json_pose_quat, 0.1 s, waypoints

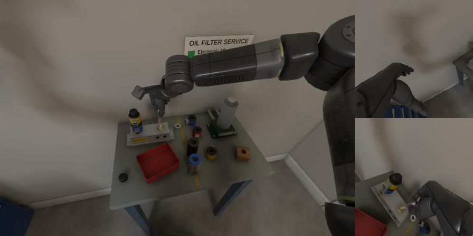R 537 -45 940, 0 0 -100, 94 35 0, 2, tips 14 34 125, 16 59 127, 7 43 73, -10 40 65, -21 39 59. L 468 368 1188, 0 0 -100, -100 0 0, 96, tips 15 12 123, 21 -106 124, 4 -106 125, -13 -107 122, -28 -104 102. Base. Head -12 38. Camera 136 -18 1306, 69 -17 -70, -21 -98 3
{"right": {"position": [0.537, -0.045, 0.940], "rotation": [0.000, -0.569, -0.822, 0.003], "gripper": 0.002, "thumb": [0.014, 0.034, 0.125], "index": [0.016, 0.059, 0.127], "middle": [0.007, 0.043, 0.073], "ring": [-0.010, 0.040, 0.065], "little": [-0.021, 0.039, 0.059]}, "left": {"position": [0.468, 0.368, 1.188], "rotation": [0.001, 0.707, -0.707, -0.001], "gripper": 0.096, "thumb": [0.015, 0.012, 0.123], "index": [0.021, -0.106, 0.124], "middle": [0.004, -0.106, 0.125], "ring": [-0.013, -0.107, 0.122], "little": [-0.028, -0.104, 0.102]}, "base": [0.000, 0.000, 0.000], "head": [-0.217, 0.664]}

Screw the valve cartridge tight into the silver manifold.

{"right": {"position": [0.538, -0.045, 0.940], "rotation": [0.001, -0.346, -0.938, 0.000], "gripper": 0.000, "thumb": [0.016, 0.046, 0.121], "index": [0.019, 0.044, 0.122], "middle": [0.007, 0.044, 0.072], "ring": [-0.010, 0.040, 0.064], "little": [-0.021, 0.039, 0.058]}, "left": {"position": [0.467, 0.369, 1.188], "rotation": [0.000, 0.707, -0.707, -0.001]}, "head": [-0.218, 0.659]}
